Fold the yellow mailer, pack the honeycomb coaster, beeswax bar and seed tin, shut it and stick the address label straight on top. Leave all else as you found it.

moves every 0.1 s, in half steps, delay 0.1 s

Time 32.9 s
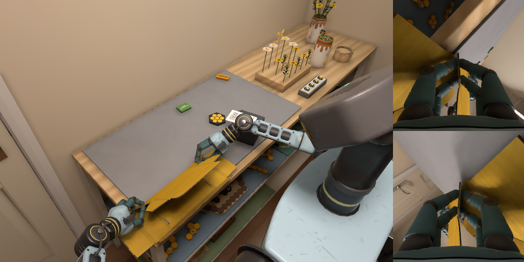C543 R501699426422555468563571468000t518496631i519508630m481506630r481494630e612669408 L451699374531555578468429563000t519506629i519493630m481495630r481507631e456651261

R497498508474508481500 L493496503484492473500
R496498510467510477500 L492496505478490467500
R496498510464512475500 L492494505476488464500
R496498510465514473500 L492494505476488464500
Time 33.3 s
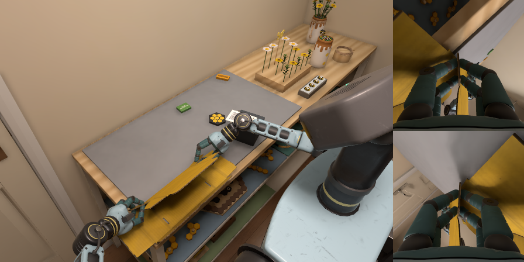C543 R501699426425556465566563459000t518496631i519508630m481506630r481494630e610668410 L450699375535556575459437566000t519506629i519493630m481495630r481507631e456650263

R496498510466514474500 L492496505474486465500
R497498508466514474500 L493496503474486465500
R499500506466516474500 L493496503476484466500
R499500506466520474500 L496496502476482466500
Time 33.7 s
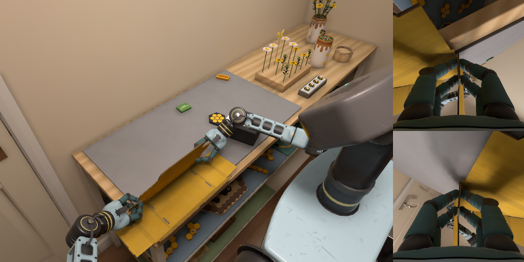C543 R500698428430558458570542443000t518496631i519508630m481506630r481494630e605667413 L449699376541559570442458570000t519506629i519494630m481495630r481507631e454650268

R500500504468522475500 L497496501477480469500
R501500503471524475500 L497498501476478471500
R501500503471526475500e487500502 L500498500476476471500e491486511
R502498501473528476500 L500496500476472474500
